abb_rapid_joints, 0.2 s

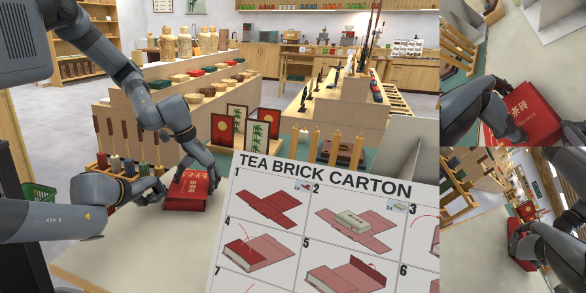R joints 44 35 -99 88 -70 -16 98, 389 108 13, 43 28 -86, 4 94 33, 0, tips 35 77 94, 30 110 120, 6 40 65, -13 38 60. L joints 12 48 -48 114 20 -74 67, 463 187 51, -26 -4 -96, -95 -16 26, 84, tips 17 3 123, 28 -98 124, 6 -98 125, -17 -97 121. Torso joints 764. Base. Camera 690 -468 473, -21 89 -40, 97 23 1
T_ROB_R: MoveAbsJ [43.9,34.6,-98.8,87.8,-69.9,-15.8,98.5], vmax, fine, tool0;
T_ROB_R: g_MoveTo 0.0;
T_ROB_R: Set_thumb [35.3,77.3,94.4];
T_ROB_R: Set_index [29.5,109.9,120.0];
T_ROB_R: Set_middle [5.6,40.1,64.9];
T_ROB_R: Set_ring [-13.0,37.7,59.6];
T_ROB_L: MoveAbsJ [12.0,48.2,-48.4,114.2,19.6,-74.2,67.1], vmax, fine, tool0;
T_ROB_L: g_MoveTo 84.5;
T_ROB_L: Set_thumb [16.7,2.6,123.4];
T_ROB_L: Set_index [28.3,-98.4,124.5];
T_ROB_L: Set_middle [5.6,-98.3,124.5];
T_ROB_L: Set_ring [-17.1,-97.5,120.7];
Set_torso [763.8];
Set_base [0.0,0.0,0.0];

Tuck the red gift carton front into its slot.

T_ROB_R: MoveAbsJ [43.9,34.4,-99.0,87.5,-68.7,-16.5,97.9], vmax, fine, tool0;
T_ROB_R: Set_thumb [35.3,77.4,94.6];
T_ROB_R: Set_index [29.5,107.0,122.0];
T_ROB_R: Set_middle [5.6,40.2,64.9];
T_ROB_R: Set_ring [-12.9,37.7,59.5];
T_ROB_L: MoveAbsJ [11.9,48.1,-48.5,114.2,19.7,-74.3,67.1], vmax, fine, tool0;
T_ROB_L: g_MoveTo 81.2;
T_ROB_L: Set_thumb [16.8,2.7,123.7];
T_ROB_L: Set_index [28.3,-94.4,125.6];
T_ROB_L: Set_middle [5.6,-95.9,124.6];
T_ROB_L: Set_ring [-16.8,-97.1,121.1];
